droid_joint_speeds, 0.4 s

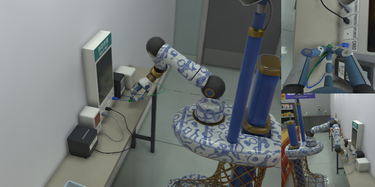R joints 13 63 -42 107 -82 -81 86, 509 -187 838, 56 50 -66, 82 -42 37, 5, tips 0 -12 146, 4 3 143, -10 9 147. Torso joints 556. Base. Camera 64 1328 1977, 21 -79 -57, -97 -26 0

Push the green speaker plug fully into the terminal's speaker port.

[-0.27, -0.21, 0.14, 0.54, 0.70, 0.33, 0.06, 1.00, 0.000, 0.000, 0.000, 0.000, 0.000, 0.000, 0.000, 0.000, 0.000, -0.001, 0.000, 0.000, 0.000]
